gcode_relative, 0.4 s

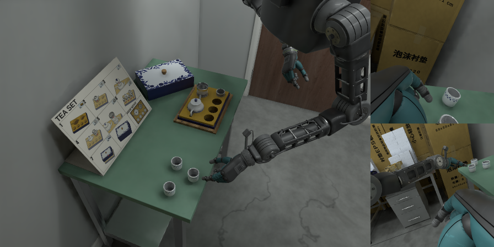R -68 66 172, -27 75 -61, 94 34 0, 39, tips 15 10 124, 15 84 126, 6 44 74, -10 40 66. L 487 266 81, 57 -61 -56, -73 -69 0, 42, tips 15 -7 125, 15 -86 125, 6 -43 74, -10 -40 66. Base. Camera 810 802 970, -27 -64 -72, -92 40 0

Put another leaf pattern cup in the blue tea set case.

T2 G91 G1 X3.6 Y5.2 Z-0.6 A-0.2 B0.0 C0.7 S42.7
